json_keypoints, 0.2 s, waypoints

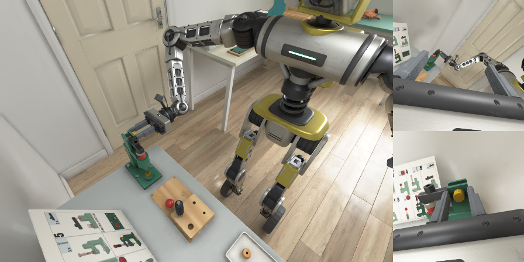R 494 -345 200, 100 -3 0, -3 -100 0, 33. L 359 226 529, 25 -97 -7, -88 -25 41, 110. Camera 684 157 700, -50 -50 -71, -70 71 -1
{"right": {"points": [373.6, -341.8, 199.6, 494.3, -318.7, 200.0, 492.8, -371.8, 199.7]}, "left": {"points": [329.2, 342.0, 537.6, 301.7, 209.6, 555.9, 415.7, 242.4, 502.7]}}

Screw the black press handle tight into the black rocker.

{"right": {"points": [353.1, -339.6, 200.1, 473.8, -316.9, 199.6, 472.4, -369.1, 199.7]}, "left": {"points": [329.4, 342.0, 537.5, 301.9, 209.5, 555.8, 415.9, 242.3, 502.6]}}
